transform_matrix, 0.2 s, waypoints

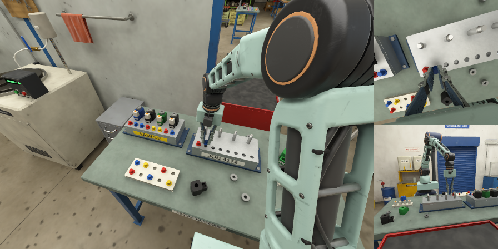R 453 201 118, 0 0 -100, 0 -100 0, 14. Base. Head 17 44. Camera -1 159 640, 69 21 -69, 29 -96 0
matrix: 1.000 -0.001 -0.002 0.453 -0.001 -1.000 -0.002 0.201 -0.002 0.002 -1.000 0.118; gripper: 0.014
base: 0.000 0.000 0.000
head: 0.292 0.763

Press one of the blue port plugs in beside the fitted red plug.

matrix: 1.000 -0.001 0.000 0.453 -0.001 -1.000 -0.001 0.201 0.000 0.001 -1.000 0.116; gripper: 0.007
